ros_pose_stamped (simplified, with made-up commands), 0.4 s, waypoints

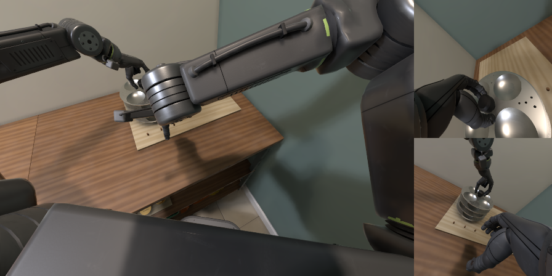R 360 154 184, -6 17 -98, 95 32 0, 64, tips 12 1 105, 18 77 105, 3 77 105, -11 78 102, -23 77 91. L 559 313 155, -1 1 -100, -88 48 2, 37, tips 12 -14 104, 20 -64 105, 5 -64 105, -8 -34 52, -18 -33 47. Base. Camera 123 12 500, 55 7 -83, 13 -99 0
right_pose: {position: {x: 0.3596, y: 0.1540, z: 0.1835}, orientation: {x: -0.582, y: -0.808, z: -0.050, w: 0.073}}
right_gripper: {position: 0.0639}
right_thumb: {thumb_x: 0.0124, thumb_y: 0.0008, thumb_z: 0.1048}
right_index: {index_x: 0.0180, index_y: 0.0771, index_z: 0.1052}
right_middle: {middle_x: 0.0033, middle_y: 0.0774, middle_z: 0.1052}
right_ring: {ring_x: -0.0105, ring_y: 0.0782, ring_z: 0.1023}
right_little: {little_x: -0.0229, little_y: 0.0770, little_z: 0.0910}
left_pose: {position: {x: 0.5589, y: 0.3132, z: 0.1548}, orientation: {x: 0.511, y: -0.860, z: -0.010, w: 0.003}}
left_gripper: {position: 0.0372}
left_thumb: {thumb_x: 0.0124, thumb_y: -0.0144, thumb_z: 0.1044}
left_index: {index_x: 0.0195, index_y: -0.0643, index_z: 0.1054}
left_middle: {middle_x: 0.0052, middle_y: -0.0642, middle_z: 0.1051}
left_ring: {ring_x: -0.0081, ring_y: -0.0339, ring_z: 0.0522}
left_little: {little_x: -0.0182, little_y: -0.0327, little_z: 0.0469}
base: {forward: 0.0000, left: 0.0000, turn_left: 0.000}

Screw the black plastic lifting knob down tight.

right_pose: {position: {x: 0.3599, y: 0.1538, z: 0.1830}, orientation: {x: -0.586, y: -0.805, z: -0.051, w: 0.073}}
right_gripper: {position: 0.0646}
right_thumb: {thumb_x: 0.0122, thumb_y: 0.0007, thumb_z: 0.1048}
right_middle: {middle_x: 0.0033, middle_y: 0.0776, middle_z: 0.1053}
right_ring: {ring_x: -0.0105, ring_y: 0.0784, ring_z: 0.1023}
right_little: {little_x: -0.0234, little_y: 0.0788, little_z: 0.0904}
left_pose: {position: {x: 0.5607, y: 0.3121, z: 0.1566}, orientation: {x: 0.846, y: -0.533, z: -0.002, w: 0.002}}
left_gripper: {position: 0.0369}
left_thumb: {thumb_x: 0.0124, thumb_y: -0.0146, thumb_z: 0.1044}
left_index: {index_x: 0.0197, index_y: -0.0633, index_z: 0.1054}
left_middle: {middle_x: 0.0055, middle_y: -0.0639, middle_z: 0.1051}
left_ring: {ring_x: -0.0082, ring_y: -0.0338, ring_z: 0.0533}
left_little: {little_x: -0.0180, little_y: -0.0327, little_z: 0.0471}
base: {forward: 0.0000, left: 0.0001, turn_left: 0.000}
